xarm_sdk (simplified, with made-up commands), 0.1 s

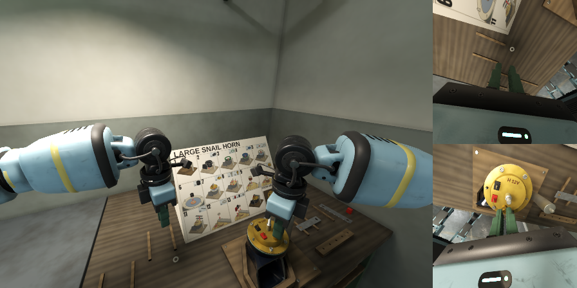R 505 -156 131, 1 1 -100, 78 -62 0, 7. L 535 141 141, 0 0 -100, -83 -56 0, 16. Base. Camera 219 0 467, 94 0 -34, 0 -100 0
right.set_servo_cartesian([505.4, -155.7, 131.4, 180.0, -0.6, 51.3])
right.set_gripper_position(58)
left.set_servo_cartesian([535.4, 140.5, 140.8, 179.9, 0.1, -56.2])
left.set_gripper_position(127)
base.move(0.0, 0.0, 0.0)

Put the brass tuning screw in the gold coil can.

right.set_servo_cartesian([505.4, -155.7, 131.3, 180.4, -0.3, 51.3])
right.set_gripper_position(174)
